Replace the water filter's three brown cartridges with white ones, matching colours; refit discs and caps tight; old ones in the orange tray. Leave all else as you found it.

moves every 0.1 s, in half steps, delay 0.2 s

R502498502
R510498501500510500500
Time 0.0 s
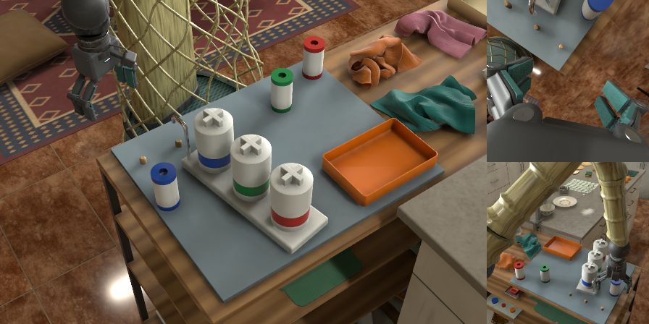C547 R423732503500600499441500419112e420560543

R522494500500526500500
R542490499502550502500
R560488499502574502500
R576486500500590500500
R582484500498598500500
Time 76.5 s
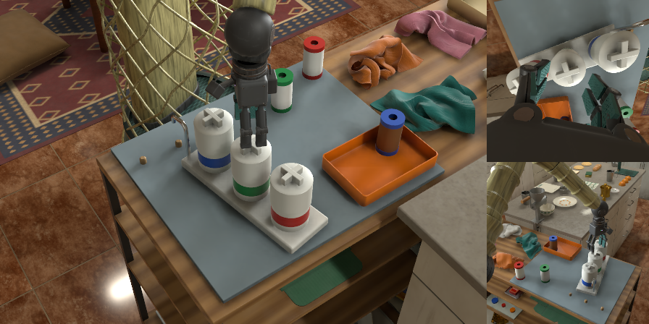C547 R498730480500600500485500599070e514589565

hold
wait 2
R500510500500512500496e510514501
R500522500500522500490e514524499
R500534500500528500500e514532495
R500538500500528500500e513536491
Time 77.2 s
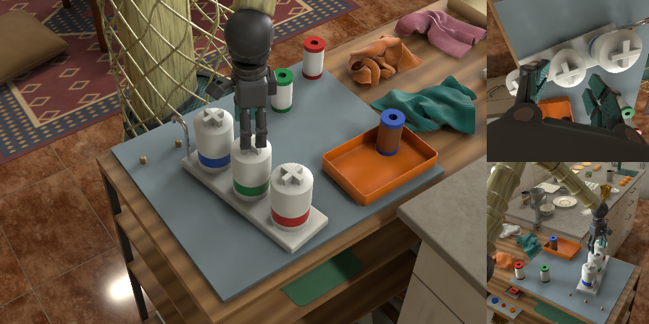C547 R498732480500600500489500599070e514590565

R500534500500518500500
R500524500500506500473
R500512502
hold
hold
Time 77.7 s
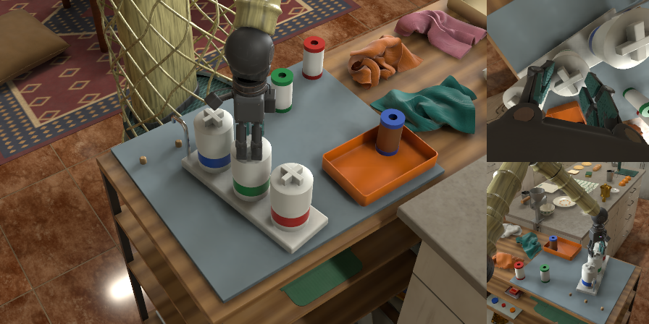C547 R498741480500600501507499600048e517598563

R500502500498496500500
R500502500498474500500
R500502500500448500500
R500502500500416500500e464474477
R500502500502392498500
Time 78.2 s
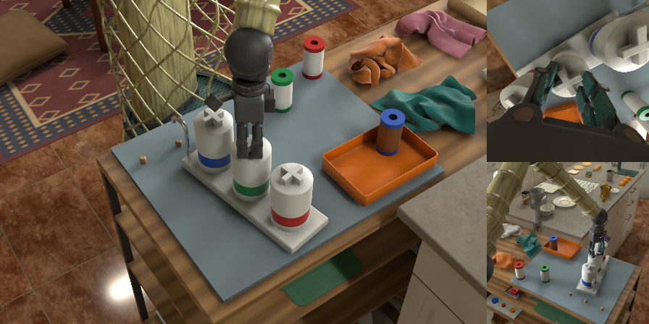C547 R498741480500600500494500600044e514596561

R500502502502384498500
R500502502502384498500e439466463
R500502502502384498500
R500502502504384498500
R500502504504384498500
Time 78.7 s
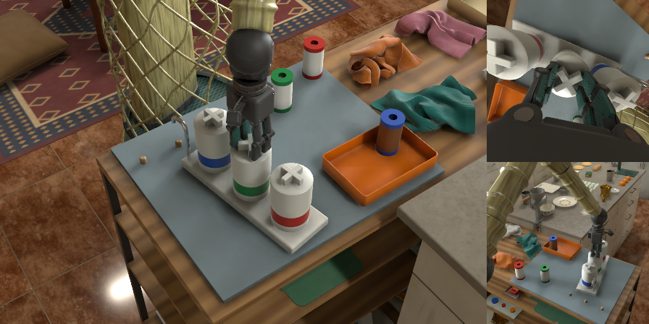C547 R498741480499600499413500549044e500587553

R500502504504384498500
R500502504504382500500
R500502504504382500500
R498502504504384500500e436496467
R498502502504384500500
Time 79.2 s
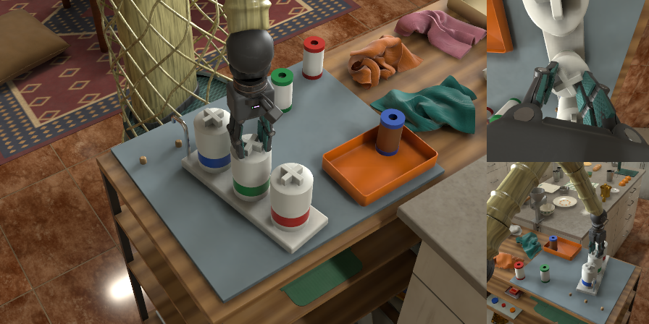C547 R498740480500600498411499455044e485582545

R498502502504384502500
R498502502504382502500
R498502502502384502500
R498502502502384500500
R498502502502384500500
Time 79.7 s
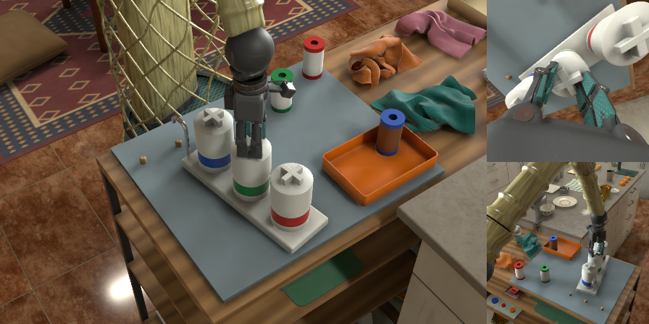C547 R498740480500600499498499400044e468581537

R498502500502384500500
R498502500502382500500e428522470
R500502500502386500500
R500502500502410500500
R500502498502438500516
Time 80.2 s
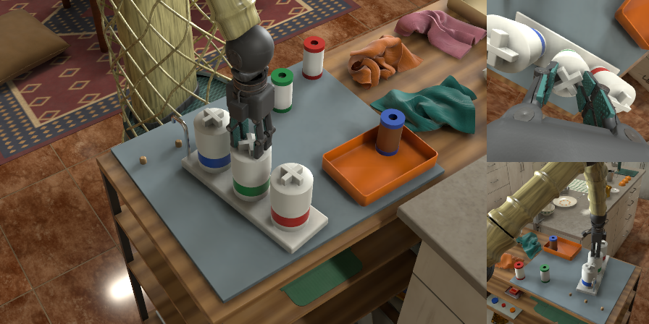C547 R498740480500600499587499451044e450584530

R500502498502468500500
hold
hold
R500498502502504500500
R500496504500526500500
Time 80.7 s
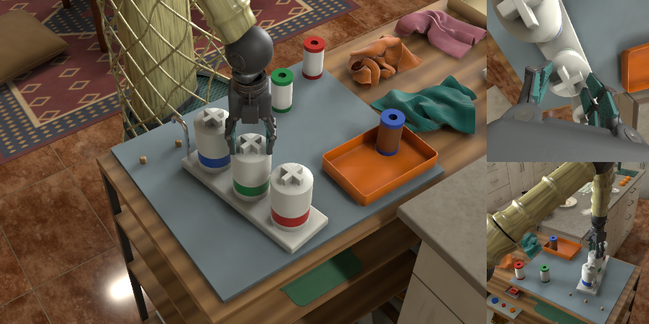C547 R498741480500600500600500499060e440587526

R500498502500554500500
R502498502500584502500
R502500502500604502500
R500498502500614502500
R498498502500616500500
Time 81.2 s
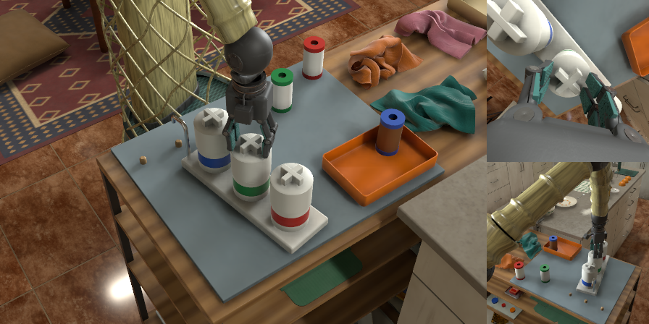C547 R498740480500600500592500462060e447585528

R500498500500616500500
R500500500500616502500
R502500502500614502500
R502498502500614502500e576496534
R500498502500616502500
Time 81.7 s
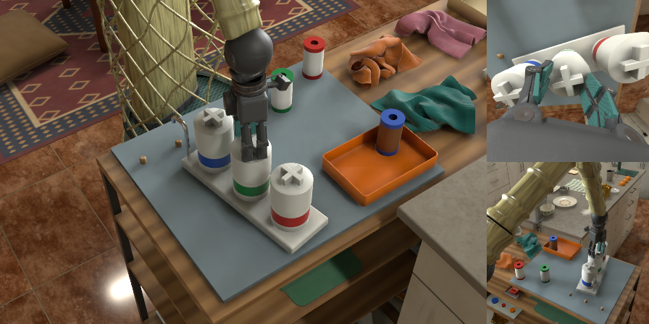C547 R498740480500600500510500400060e464581535

R500498502498616502500
R500500502498616502500
R500500502500614500500
R500498500500616500500
R498498500500616502500
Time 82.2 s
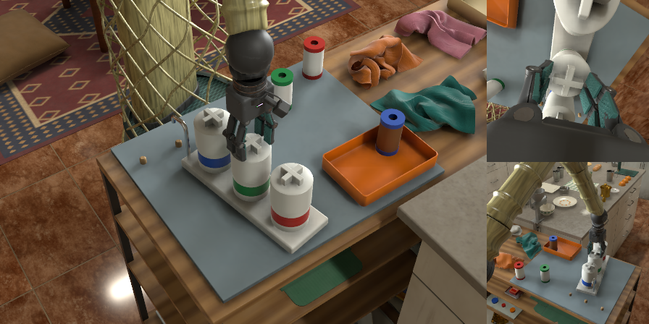C547 R498740480500600500416500445060e483582544

R500500500500614502500
R502500502500614500500e569528538
R500500502498614500500
R498498502500614502500
R500498500500614502500
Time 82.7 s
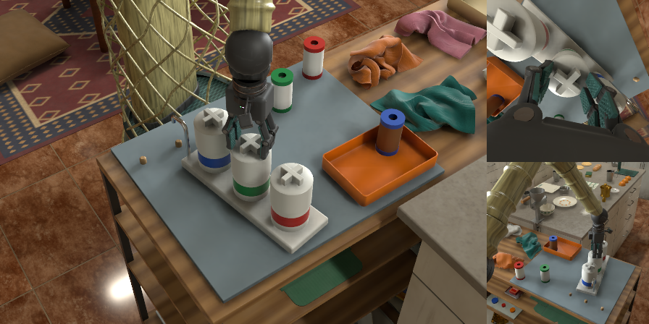C547 R498740480500600500419500558060e505589555

R500500500500610502500
R500500500500590500500
R500500500498562500500
R498500502498532500500
R500498502500510500500
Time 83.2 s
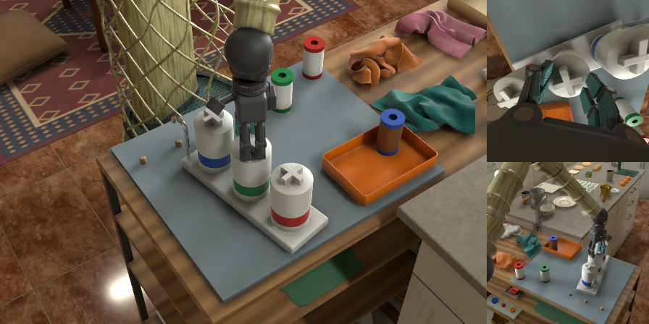C547 R498740480500600501494499600060e515596562

hold
hold
R500500502500500500473
hold
hold
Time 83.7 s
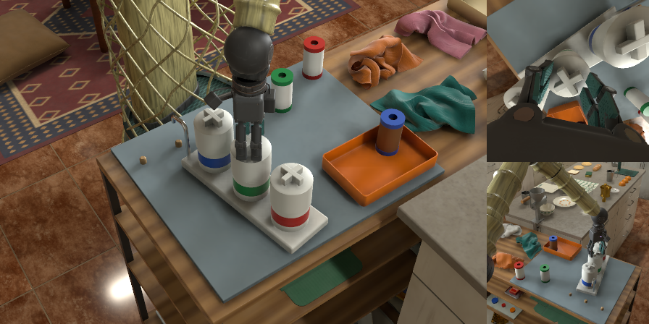C547 R498740480500600500508500600060e516597563

hold
R500500500500494500500
R500500500500472500500e496496498
R500500500500444500500
R500500500500416500500
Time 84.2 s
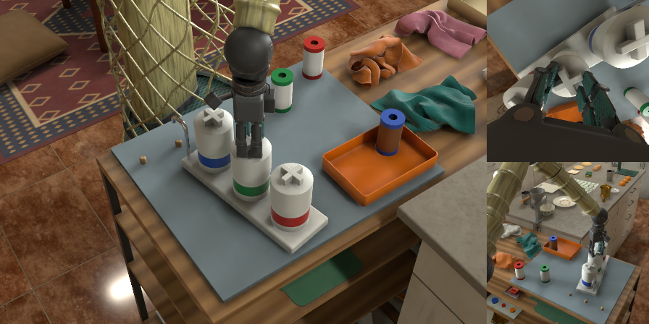C547 R498740480500600500507500600044e516597562

R500500500500394500500
R498500502500384500500
R500500502500382498500e439466465
R500500502502382498500
R500500502502382498500
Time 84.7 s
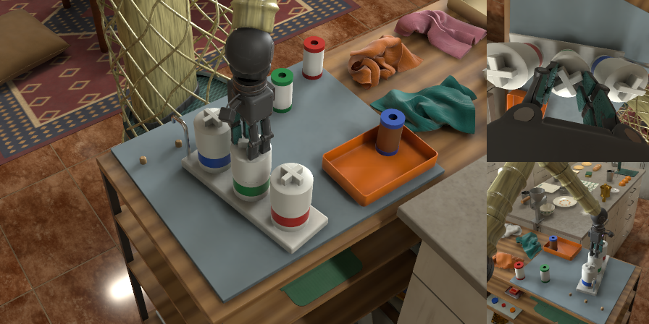C547 R498740480500600500425500566044e503588555

R500500502502382498500
R500500502502382498500
R500500502502382500500
R500500502504382500500
R500500502504382500500
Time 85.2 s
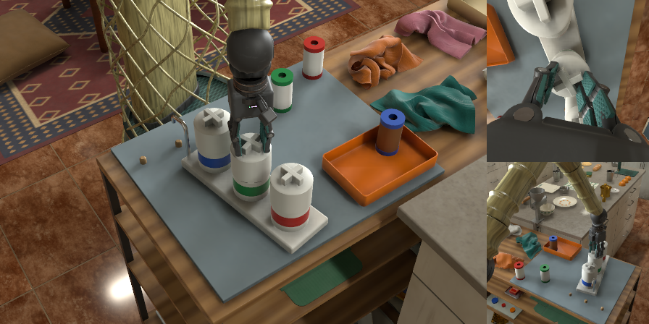C547 R498740480500600499404499472044e489583547

R500500502504382500500e432496467
R498500502504382500500
R500500502504382500500
R500500502504382500500
R500500502504388500500e434512469
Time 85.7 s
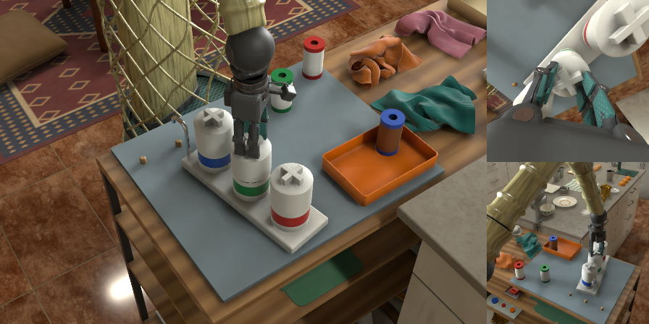C547 R498740480500600498483498402044e471580539

R500500500504410500500
R500500500504438500516
R500500500504468500500
hold
hold
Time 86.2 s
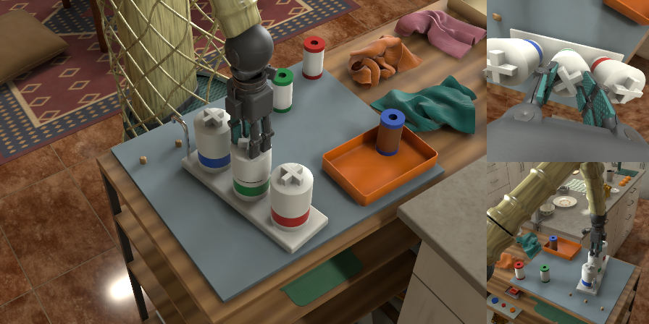C547 R498739480500600498567498425046e456581532

R502498502500506500500
R502498504500536502500
R500500504500572502500
R500500502500598500500
R500498500500614500500
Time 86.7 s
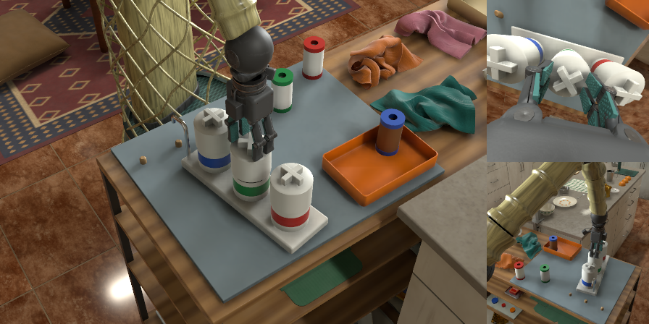C547 R498740480500600500562500421060e456582532

R500498500500618502500
R500498502500618502500
R500500502500618502500e574502534
R500498502498620500500
R502498500498618500500
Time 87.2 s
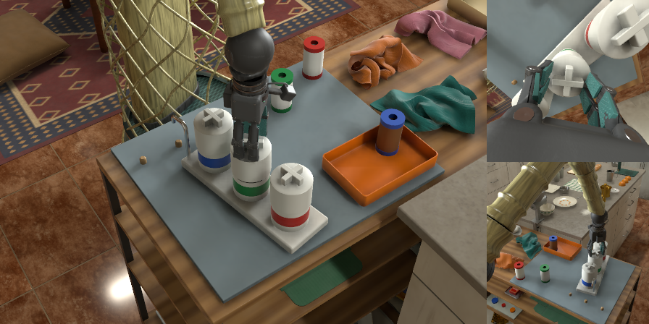C547 R498740480500600500465500406060e473581539

R500498502500618502500
R500498500500618502500
R500500502500618502500
R500500500500618500500e571528538
R500500502500612500500
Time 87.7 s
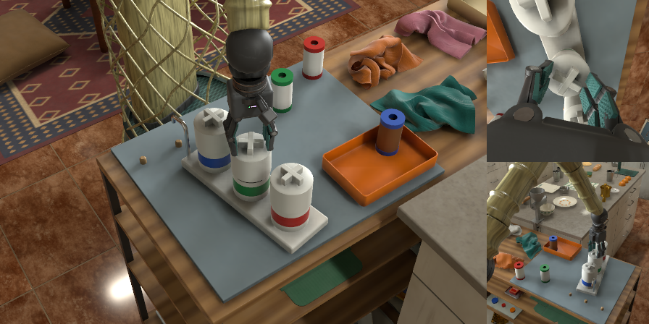C547 R498740480500600500400500492060e491583548

R502498502500590500500
R500500502500562502500
R498500500498532502500
hold
R500498500500500500500
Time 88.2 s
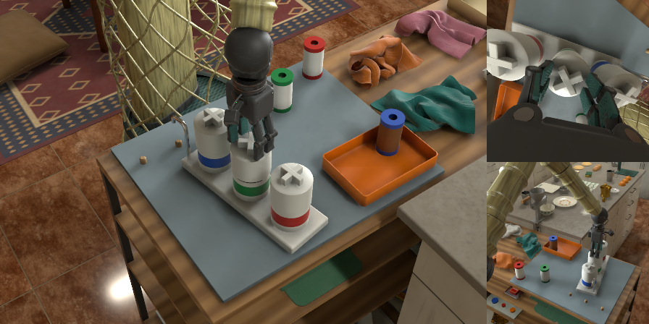C547 R498740480500600500434500575060e507590557

hold
hold
R500500502500500500473
hold
hold
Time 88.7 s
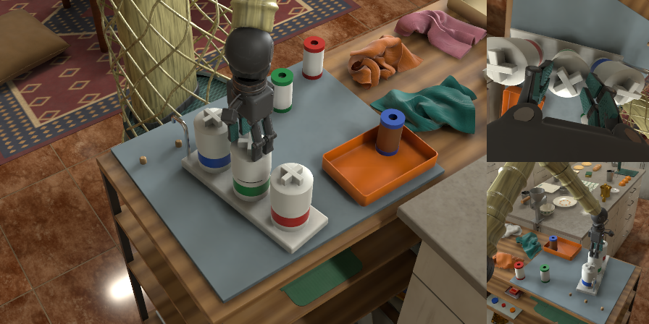C547 R498740480500600500435500576060e507590557

hold
R500498502500492500500
R500498502500454500500
R500498502500414500500
R500498502500390498500
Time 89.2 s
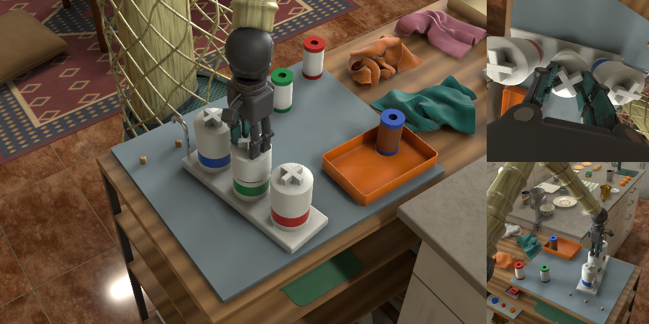C547 R498740480500600500434500575044e507590557

R500498502502382498500e435474465
R500498502502382498500
R500498502502380498500
R500498502502380498500
R500498502504382498500
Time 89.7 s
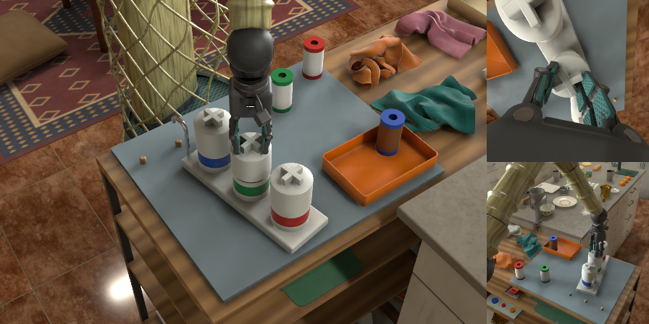C547 R498740480499600499401499488044e492583549

R500498502504380500500
R500498502504382500500
R500498502504382500500
R500498502504382500500e432504469
R500498502504382500500
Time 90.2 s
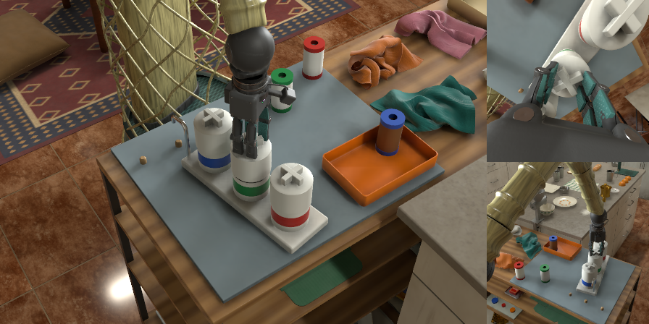C547 R498739480500600499479499402044e469580538

R500498502504380500500
R500498502504380500500
R500498500504382500500
R500498500504382500500
R500498500504386500500e424528470
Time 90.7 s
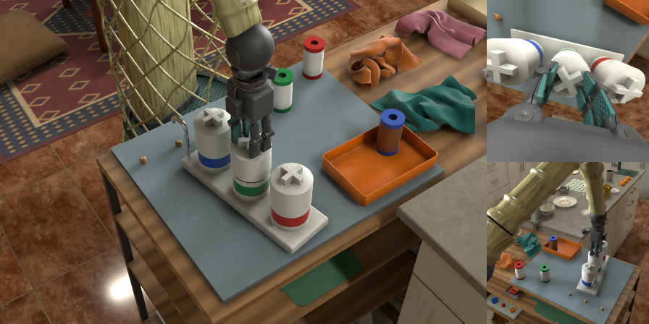C547 R498739480500600498571499430044e455581532

R500494500504408500500
R502492500504438500500
R502492500504468500500
hold
R500498502500498500500
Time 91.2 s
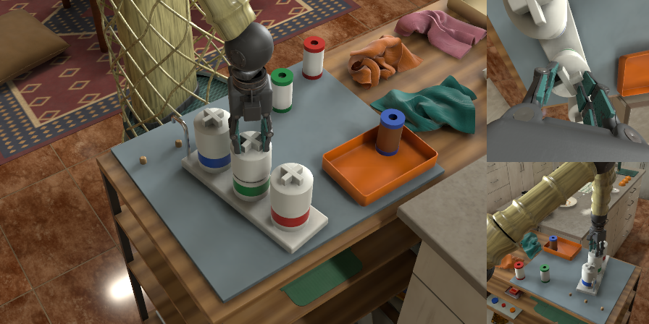C547 R498738480500600500599500513044e438587526

hold
hold
R502480502
R502460502
R502442502
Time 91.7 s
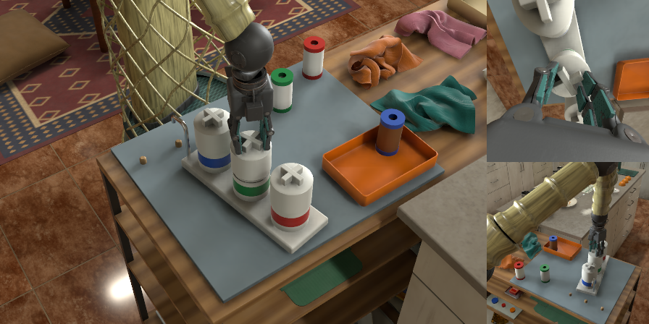C547 R498738480500600500598500518044e436587526

R498438504500502500500
R496454496500514500500
R489474485500530502500
R476494468500552502500
R466502453500576500500
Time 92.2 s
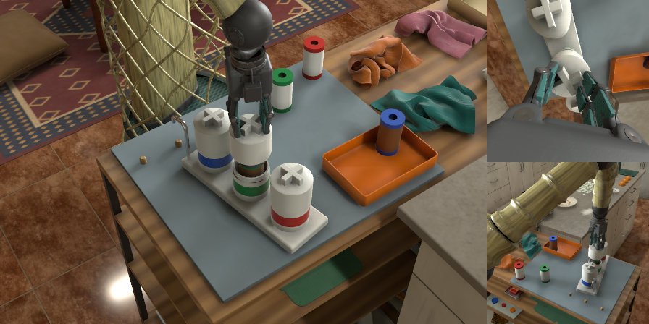C547 R497725480501600500599499513044e432580529

R456506442500592500500
R453510440498600502500
R453520440498602502500
R458530445498600502500
R462546451500602502500
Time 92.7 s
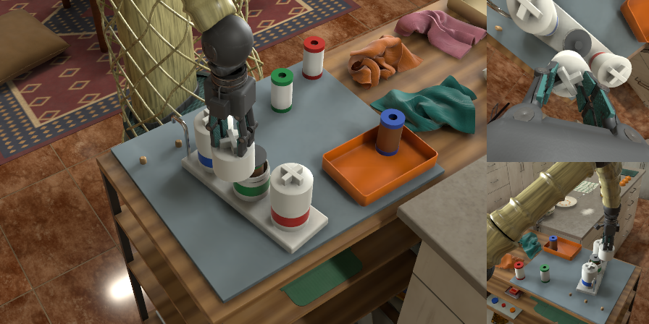C547 R487726467500600500583500445044e437580530

R469558459498602502500
R476570470498602502500
R483576481498604500500
R489578489498604500500
R494574496498598502500
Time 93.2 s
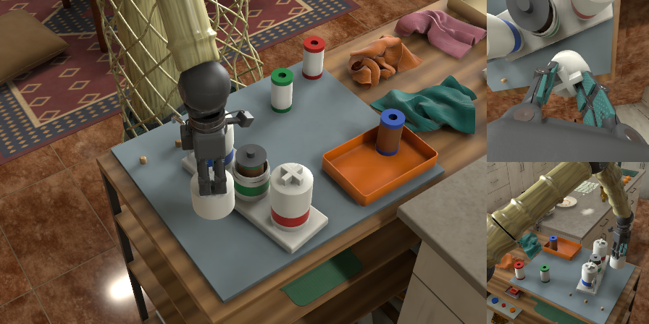C547 R478740454500600501502501400044e449591526

R496564498498576502500
R500550500498550500500
R500534502500526500500
R500522504
hold
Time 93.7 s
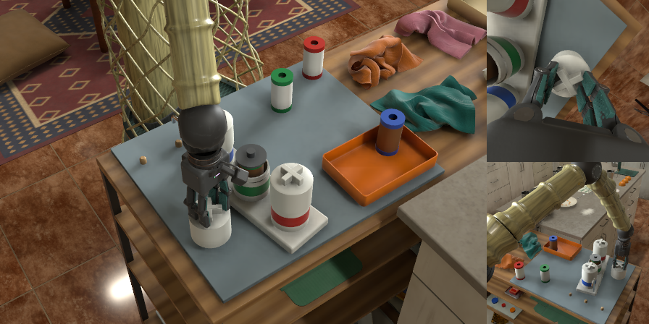C547 R477760452499600500430500429044e463607523

R502502502
hold
hold
R500502500500500498516
Re506504500
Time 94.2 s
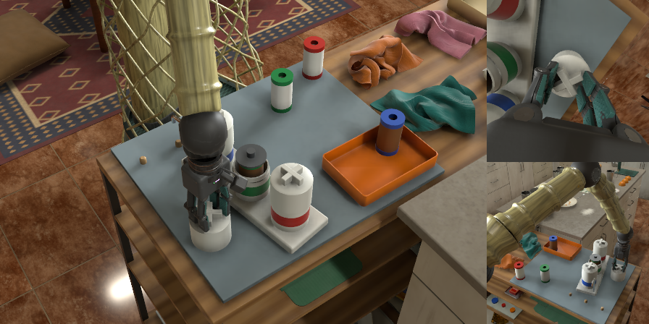C547 R477762452499600500429500430044e463608523

hold
R502498502498500500500
R502488502
R502474502
R504458504
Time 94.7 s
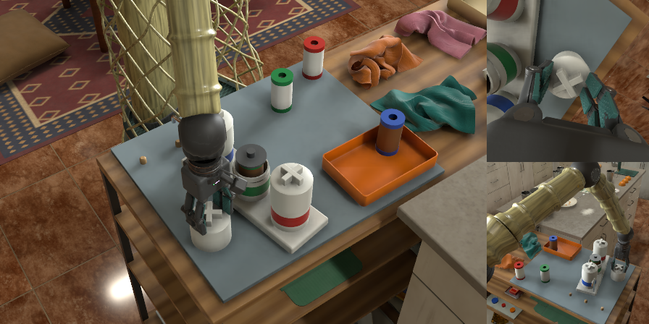C547 R477763452500600500429500430060e465609523

R505446510
R516438525500500500495
R531436543
R544438558500500502494
R549446566
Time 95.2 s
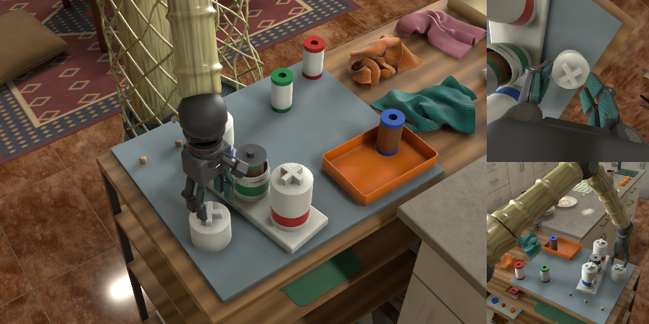C547 R478751454500600500429500430058e465598527

R555454571
R554460572502500500500
R549468566
R540478555
R529492538
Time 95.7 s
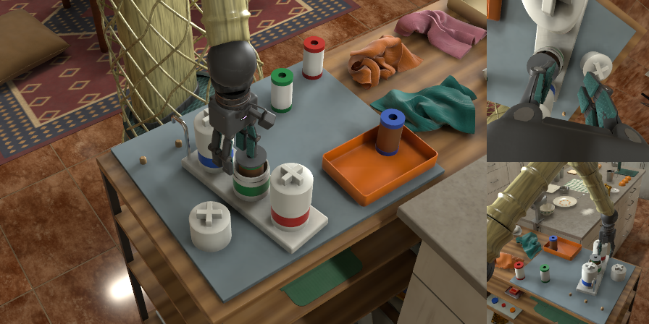C547 R491738471500600499429499430052e474582539

R515504519
R506510506
R502512502
R500508502
hold
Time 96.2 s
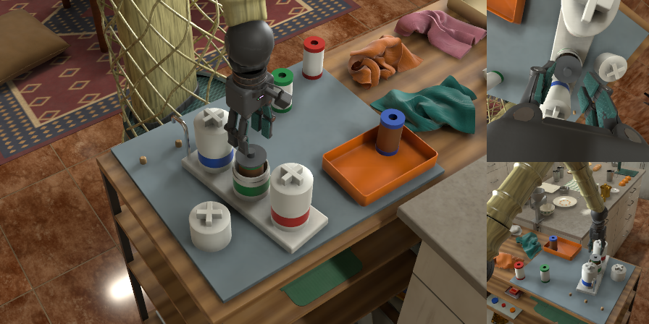C547 R498736480500600500429500430052e479578544

hold
hold
hold
R502510500500500500488
R502522500500500500480
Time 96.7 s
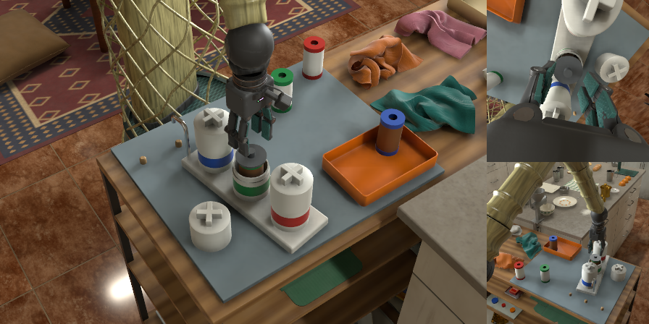C547 R498737480500600500429500430052e479579543

R502534500
R500538500
R500530500
R500518502
R500508502
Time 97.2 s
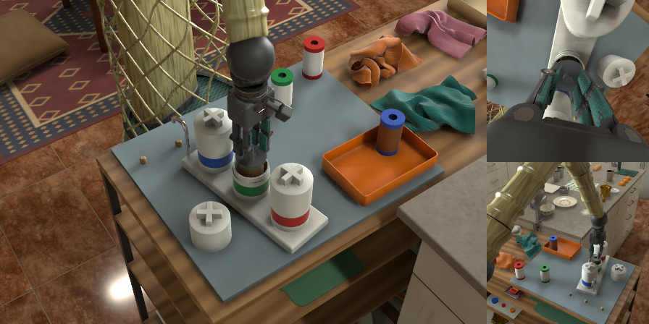C547 R498745480500600500429500430032e480585540

hold
hold
R500498502500500500474
hold
hold
